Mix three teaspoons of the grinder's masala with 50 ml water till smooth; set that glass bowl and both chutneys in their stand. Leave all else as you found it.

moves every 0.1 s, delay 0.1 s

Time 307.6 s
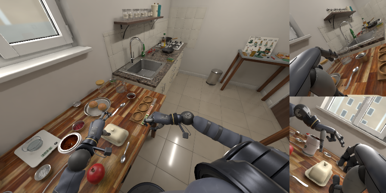C542 R503626321435576495425436515011t518528606i517565608m507543574r490540566l479539559e614600273 L446626326514576564505564423096t515512623i524394624m506393625r490460567l479462561e419632204 E478543

E658517
E662517
E656517
E643515
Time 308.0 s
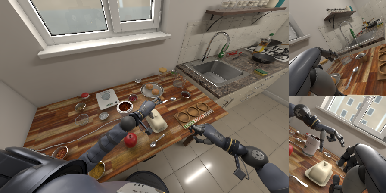C547 R565624294448576540455436562011t518528606i517565608m507543574r490540566l479539559e614599184 L526624337553576538452564440096t515512623i524394624m506393625r490460566l479461560e425630265 E520547

E621513
E593510
E560506
hold
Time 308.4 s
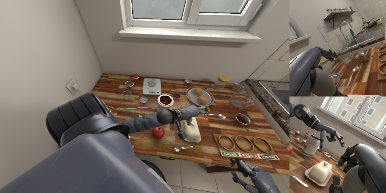C550 R588623254475576560491436577011t518528606i517565608m507543574r490540566l479539559e578597134 L576623310565576507429564471096t515512623i524394624m506393625r490460566l479461560e452629297 E549550

hold
hold
hold
hold
